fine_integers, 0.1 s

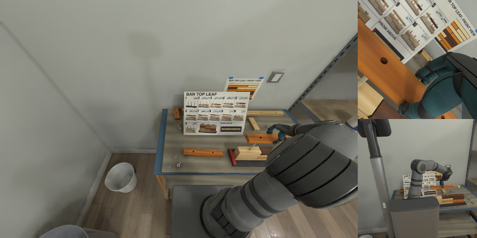R 345 -292 229, 0 -1 -100, 100 -1 0, 34, tips 12 15 105, 17 62 105, 3 63 105. Base. Head 0 47. Camera 19 158 713, 68 0 -73, 0 -100 0
34548,-29210,22881,22235,22121,-126,3445,1210,1533,10462,1729,6214,10529,321,6262,10512,0,0,0,1,8190

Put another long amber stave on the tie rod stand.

34576,-29218,21865,22222,22116,-321,2001,1341,3818,9897,1677,4771,10150,348,5440,10285,1,1,0,-1,8190
